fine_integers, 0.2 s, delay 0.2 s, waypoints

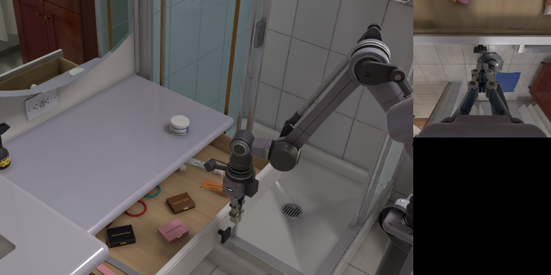R 408 125 123, -4 -2 -100, -1 -100 2, 0. Camera -16 956 1057, 43 -68 -60, -81 -58 7
40841,12540,12339,31247,-235,-596,0

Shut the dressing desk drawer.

40489,13008,6023,31271,-83,-760,0
